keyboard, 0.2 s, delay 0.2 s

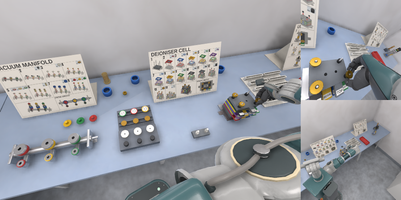R 552 580 402, 0 100 1, 51 -1 86, 22, tips 15 25 125, 24 63 125, 7 62 125, -10 41 66, -21 39 60. Base. Head -27 55. Camera 714, 0 82 57, 100 0 0

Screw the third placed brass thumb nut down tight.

> e21 x4 thumb 0 2 -1 index 0 2 0 middle 0 2 -1
